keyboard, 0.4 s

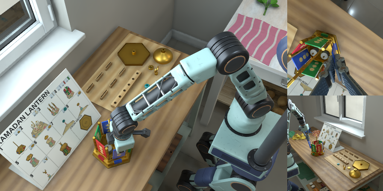R -82 1051 510, -11 98 14, 32 17 -93, 3. Base. Camera 1242, 1 81 59, 100 -1 0

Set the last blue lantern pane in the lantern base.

> a2 f7 w1 x2
